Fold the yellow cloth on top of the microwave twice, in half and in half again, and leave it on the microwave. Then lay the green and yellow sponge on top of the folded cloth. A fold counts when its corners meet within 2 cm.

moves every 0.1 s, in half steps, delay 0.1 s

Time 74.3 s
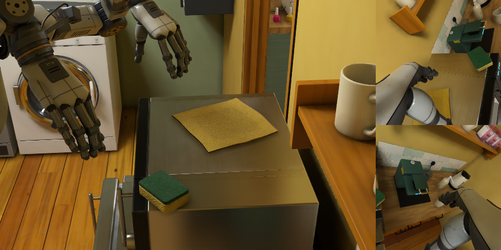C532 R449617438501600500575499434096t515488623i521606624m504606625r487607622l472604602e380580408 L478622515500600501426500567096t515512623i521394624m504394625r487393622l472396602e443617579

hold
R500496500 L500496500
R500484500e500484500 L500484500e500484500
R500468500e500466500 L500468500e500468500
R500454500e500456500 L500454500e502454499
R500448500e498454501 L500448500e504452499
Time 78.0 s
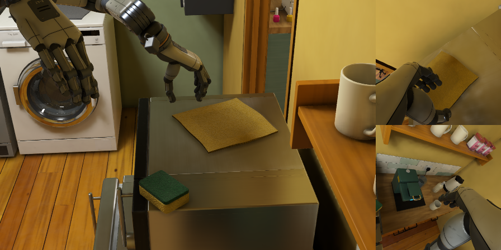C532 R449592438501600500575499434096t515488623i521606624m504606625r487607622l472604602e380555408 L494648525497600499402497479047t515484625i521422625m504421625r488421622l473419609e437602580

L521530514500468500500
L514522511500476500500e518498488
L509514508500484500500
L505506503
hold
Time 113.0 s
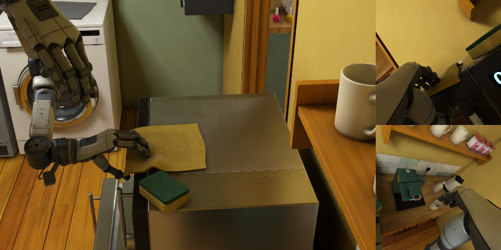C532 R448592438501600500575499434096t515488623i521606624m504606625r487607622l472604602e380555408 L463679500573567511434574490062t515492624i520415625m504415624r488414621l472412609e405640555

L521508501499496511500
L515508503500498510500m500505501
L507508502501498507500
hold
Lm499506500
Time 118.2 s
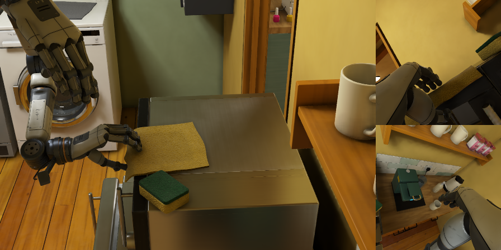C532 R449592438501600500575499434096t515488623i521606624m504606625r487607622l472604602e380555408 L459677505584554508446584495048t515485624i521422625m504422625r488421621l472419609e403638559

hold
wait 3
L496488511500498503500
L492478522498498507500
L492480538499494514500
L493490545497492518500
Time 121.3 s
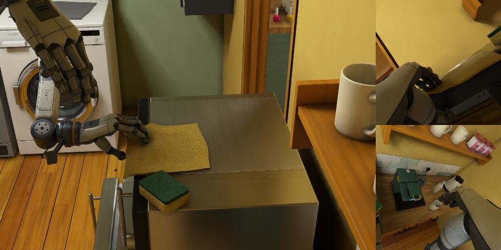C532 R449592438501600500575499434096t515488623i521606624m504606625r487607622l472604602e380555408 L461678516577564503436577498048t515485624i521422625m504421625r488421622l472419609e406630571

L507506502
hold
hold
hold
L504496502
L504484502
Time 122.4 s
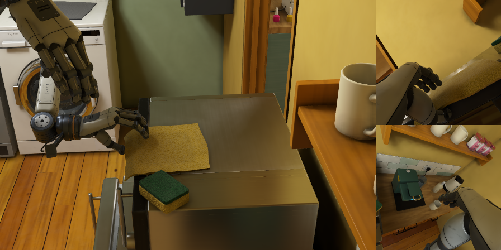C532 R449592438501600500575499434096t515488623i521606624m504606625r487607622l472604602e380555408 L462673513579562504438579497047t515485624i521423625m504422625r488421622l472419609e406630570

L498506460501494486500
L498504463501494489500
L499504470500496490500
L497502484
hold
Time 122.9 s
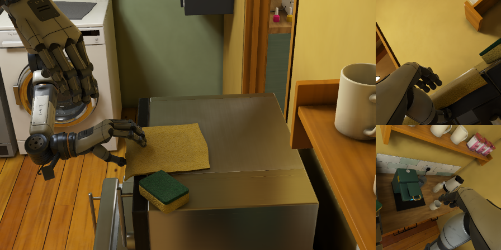C532 R449592438501600500575499434096t515488623i521606624m504606625r487607622l472604602e380555408 L462674505584554508447584495048t515485624i521422625m504422625r488421622l472419609e403637560

L500500500
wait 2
Lt500495500i500505500m500505500r500505500l501505500
hold
Lt500495500i500505500m500505500r500505500l500505500
Lt500496500i500505500m500505500r500505500l500505500
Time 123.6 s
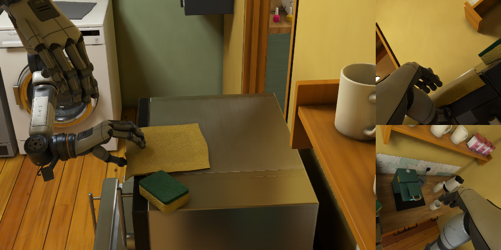C532 R449592438501600500575499434096t515488623i521606624m504606625r487607622l472604602e380555408 L462674505584554508446584495039t515481625i521426625m504426625r488425622l473423609e404637560

Lt500496500i500505500m500505500r500505500l500505500
Lt500496500i500505500m500505500r500505500l500505500
Lt500495500i500505500m500505500r500505500l500505500
Lt500495500i500505500m500505500r500505500l500505500
Lt500495500i500505500m500505500r500505500l500505500
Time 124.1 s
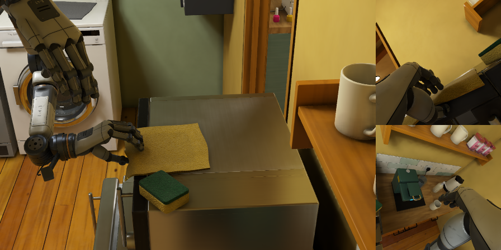C532 R449592438501600500575499434096t515488623i521606624m504606625r487607622l472604602e380555408 L462674505584554508446584495027t515475625i521433625m504433625r488432622l472430609e404637560

Lt500495500i500505500m500505500r500505500l500505500
Lt499500500i500505500m500505500r500505500l500505500
Lt500501500i500505500m500505500r500505500l500505500
Li500506500m500505500r500505500l500505500
Li500506500m500505500r500505500l500505500
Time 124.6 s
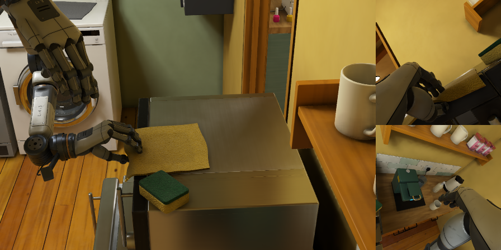C532 R449592438501600500575499434096t515488623i521606624m504606625r487607622l472604602e380555408 L462674505584554508446584495016t515473625i521442626m504442625r488441622l472439609e403637560

Li500506500m500506500r500505500l500505500
Li500507499m500506499r500505500l500505500
Li500508498m500507499r500505500l500505500
Li500508498m500508499r500506500l501506500
Lt500494499i500504499m500503498r500505499
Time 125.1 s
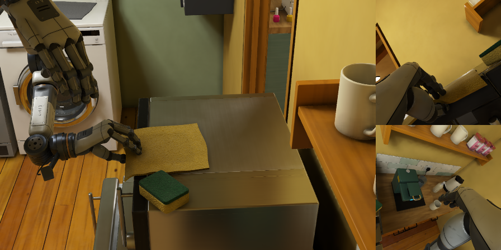C532 R449592438501600500575499434096t515488623i521606624m504606625r487607622l472604602e380555408 L462673505584553508447585495012t515474625i522447626m504446627r487448622l472447609e404637560

L500506500501500502500t500489498i499506498m500504497r500504499
Lt501487497i499507497m501505497
L498508501i499506498
L498508501
L498508501t501491498
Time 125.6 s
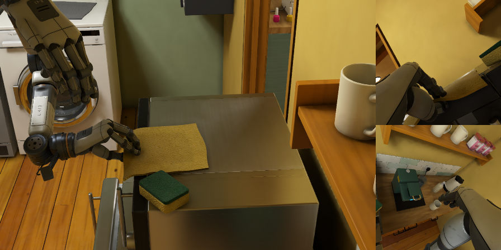C532 R449592438501600500575499434096t515488623i521606624m504606625r487607622l472604602e380555408 L462673504584553508447585495005t515469624i521450626m504448626r487450622l473451609e403637560

hold
L497508500
L496508501t501491498i499507498
Lm500505498
L496506501
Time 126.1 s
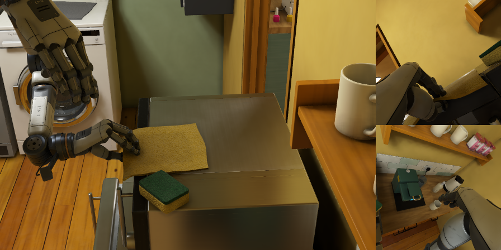C532 R449592438501600500575499434096t515488623i521606624m504606625r487607622l472604602e380555408 L461673504585553508447585495005t515468624i521448626m504447626r487450623l473451609e403637560

hold
L496508501
L496506501
hold
L496504501
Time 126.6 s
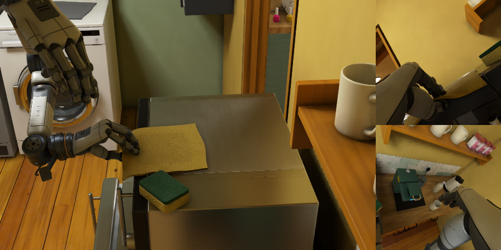C532 R449592438501600500575499434096t515488623i521606624m504606625r487607622l472604602e380555408 L461673504585553508447585495005t515467624i521448626m504447627r487450623l473451609e403637560

L496504501
L496502501r501503499
L496500501
hold
L498502501
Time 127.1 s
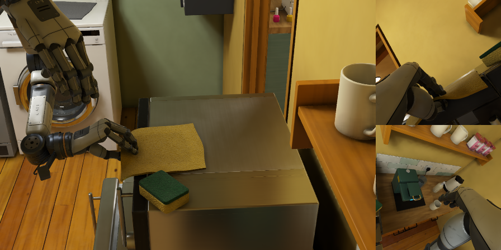C532 R449592438501600500575499434096t515488623i521606624m504606625r487607622l472604602e380555408 L460673504584553508447585495004t515467624i521448626m504448626r487452622l473451609e403637560

hold
hold
hold
L503496500501498514500
L506488501503498529500
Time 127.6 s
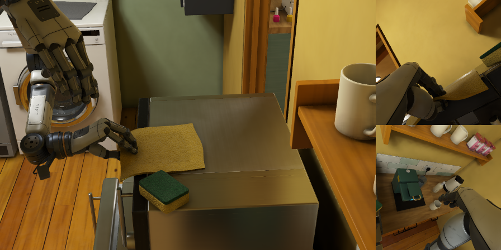C532 R449592438501600500575499434096t515488623i521606624m504606625r487607622l472604602e380555408 L460672504582556509444583495003t515467624i521449626m504448626r488453622l473451609e403637561

L508486501504500533500
L508484501504500533500
L508484501502500534500
L508484501501500533500
L508482501498498533500e517492512
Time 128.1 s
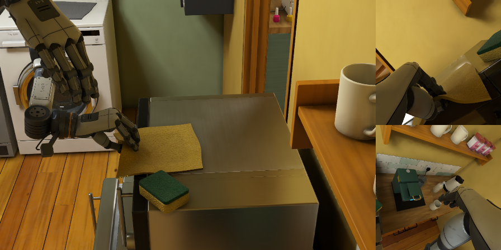C532 R449592438501600500575499434096t515488623i521606624m504606625r487607622l472604602e380555408 L461669505561579511421561497001t515466624i521450625m504449626r488453622l473451609e404633566

L510484500498498533500
L511484501497498534500
L511486501497498534500
L511484501497498534500
L510486502498498533500
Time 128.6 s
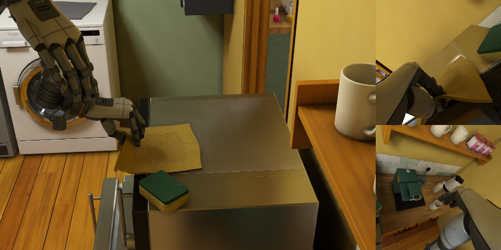C532 R449592438501600500575499434096t515488623i521606624m504606625r487607622l472604602e380555408 L463665505534594509406534494001t515467624i521450625m504450625r488453622l473451609e409633567

L508486501497498531500
L507490499497498525500
L504494499500500516500
L500498500499500506500
hold
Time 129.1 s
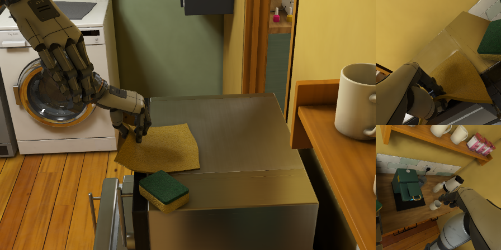C532 R449592438501600500575499434096t515488623i521606624m504606625r487607622l472604602e380555408 L464663505516598509402516494001t515467624i521451625m504450625r488453622l473451609e413634564

hold
hold
hold
L511496501500496513500
L521492504497492525500
L528488503495490532500
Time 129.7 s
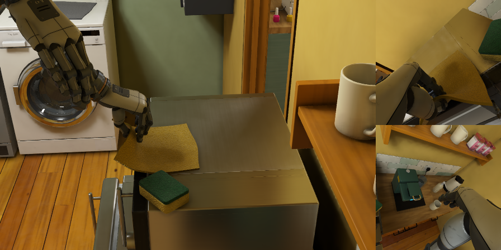C532 R449592438501600500575499434096t515488623i521606624m504606625r487607622l472604602e380555408 L466662506506599508401507490001t515467624i521451625m504450625r488453622l473451609e416635561

L528488503495488532500
L527490504495490532500e546504465
L527492504495492532500e546500468
L528494506497494534500e544496472
L525498505497498534500e548482486
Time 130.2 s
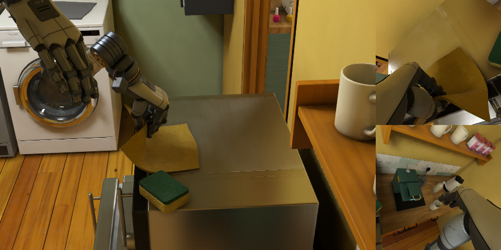C532 R449592438501600500575499434096t515488623i521606624m504606625r487607622l472604602e380555408 L472660506475597503404476482001t515467624i521451625m504450625r488453622l473451609e427636552

L525502505495502532500e555470504
L525504505494502533500e553466508
L525504505494500533500e548468502
L522504505494500533500e543472496
L522504505494502531500e538474492
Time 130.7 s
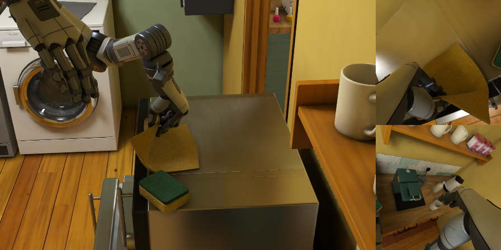C532 R449592438501600500575499434096t515488623i521606624m504606625r487607622l472604602e380555408 L478661508446584500417447485001t515467624i521451625m504451625r488453622l473451609e440628552

L519502505496502527500e532478492
L510502502497500515500e519486495
hold
L500500500
hold
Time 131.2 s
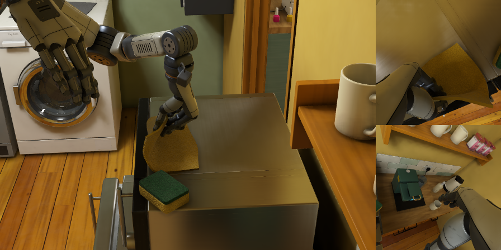C532 R449592438501600500575499434096t515488623i521606624m504606625r487607622l472604602e380555408 L480661508436576498424436487001t515467624i521451625m504451625r488453622l473451609e445625551

hold
hold
hold
hold
hold
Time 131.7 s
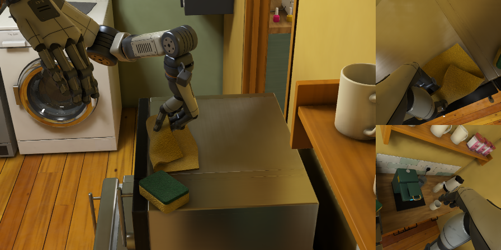C532 R449592438501600500575499434096t515488623i521606624m504606625r487607622l472604602e380555408 L480661508436577498424436487001t515467624i521451625m504451625r488453622l473451609e445625551

hold
hold
hold
L502500499
L511502501502502499500e508490504
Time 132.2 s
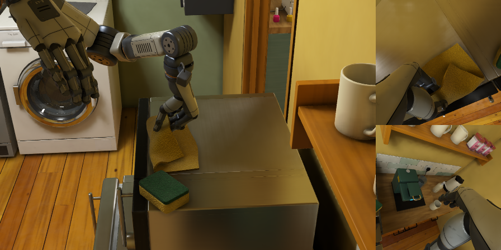C532 R449592438501600500575499434096t515488623i521606624m504606625r487607622l472604602e380555408 L480661508436577498424436487001t515467624i521451625m504451625r488453622l473451609e445625551

L523504502502502496500e515480509
L527506504501502494500e516478510
L527508504501502494500e513484507
L522510505501502494500e509488505
L519514505501502494500e507490505
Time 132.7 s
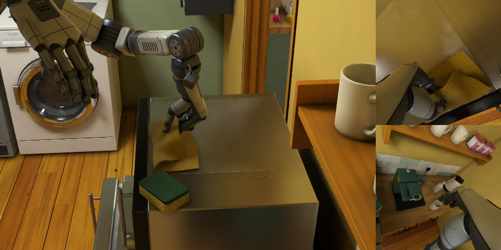C532 R449592438501600500575499434096t515488623i521606624m504606625r487607622l472604602e380555408 L486663509439579501421440488001t515467624i521451625m504451625r488453622l473451609e448620553

L514516504e501494504
L509516505500502497500
L505510503500500497500
hold
hold
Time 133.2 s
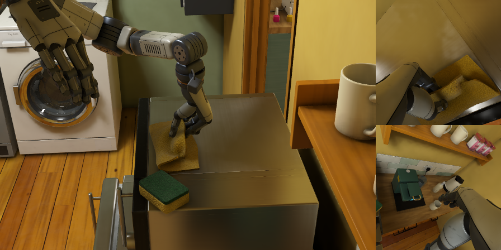C532 R449592438501600500575499434096t515488623i521606624m504606625r487607622l472604602e380555408 L489666510441581501420442488001t515467624i521451625m504451625r488453622l473451609e448620553

hold
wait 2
L500498503486498496500
L500494503474496493500
L499490506468494492500
L501490504465494492500
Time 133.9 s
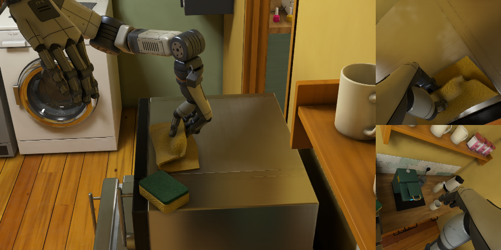C532 R449592438501600500575499434096t515488623i521606624m504606625r487607622l472604602e380555408 L489666510443582493418443492001t515467624i521451625m504451625r488453622l473451609e445620557

L501492504465494492500
L501492504465494492500
L498492504469494494500
L498494504474494493500
L500498503483496495500
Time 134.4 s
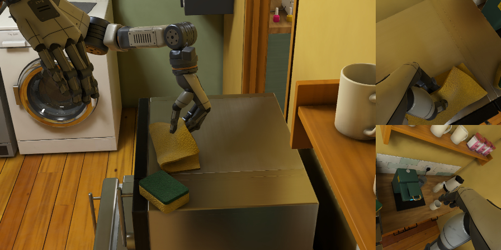C532 R449592438501600500575499434096t515488623i521606624m504606625r487607622l472604602e380555408 L489663510451578461414448505001t516467624i521451625m504451625r488453622l473451609e433625565

hold
hold
hold
L500500500500500500500
hold
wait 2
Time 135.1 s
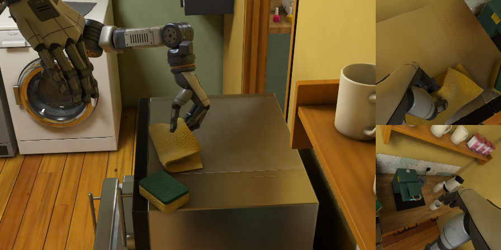C532 R449592438501600500575499434096t515488623i521606624m504606625r487607622l472604602e380555408 L489663510452577457414450507001t516467624i521451625m504451625r488453622l473451609e432625565

hold
L498502491500514500500
L497506484500526500500
L499508483500526500500
L497512487500522500500
L496514493500514500500
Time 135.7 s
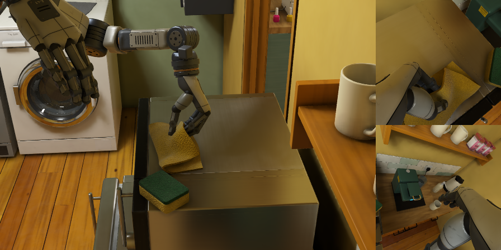C532 R449592438501600500575499434096t515488623i521606624m504606625r487607622l472604602e380555408 L488664507445577466416450522001t516467624i521451625m504451625r488453622l473451609e436624563

L497514497500508500500
L499508498500504500500
hold
hold
hold
L503494503503498513500
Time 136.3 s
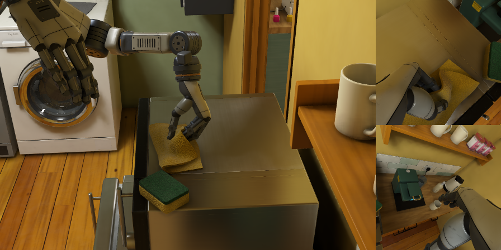C532 R449592438501600500575499434096t515488623i521606624m504606625r487607622l472604602e380555408 L488666507444577468417450526001t516467624i521451625m504451625r488453622l473451609e436625562

L505488503509498526500
L508486504511498532500t500492498
L508490504512498534500
L507494505512498534500
L503498503511498532500i500505498
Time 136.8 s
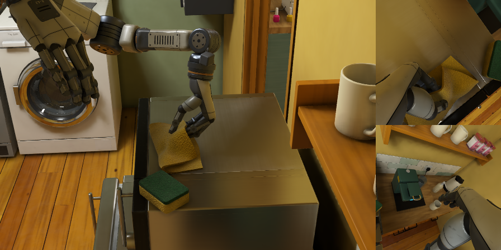C532 R449592438501600500575499434096t515488623i521606624m504606625r487607622l472604602e380555408 L489663508425561474435426518001t516467624i521451625m504451625r488453622l473451609e448619554

L503500503510496531500
L503500500508498529500
L503500500505500519500
L500500500502500506500
hold
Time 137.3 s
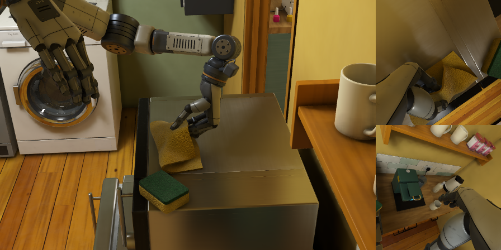C532 R449592438501600500575499434096t515488623i521606624m504606625r487607622l472604602e380555408 L489662509414546476451414512001t516467624i521451625m504451625r488453622l473451609e455616546

hold
hold
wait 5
L501504502503500500500
L503508500504500502500
L503510500505500503500
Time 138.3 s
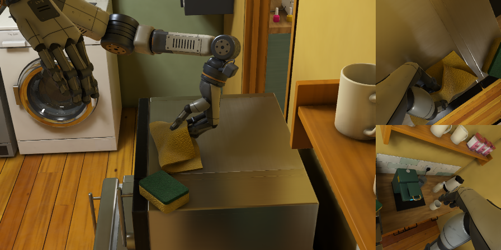C532 R449592438501600500575499434096t515488623i521606624m504606625r487607622l472604602e380555408 L489663509415546477450414511001t516467624i521451625m504451625r488453622l473451609e455616546

L503510500507500502500
L504510502507500502500
L506510501507500502500
L504512502507500502500
L504512502506500501500
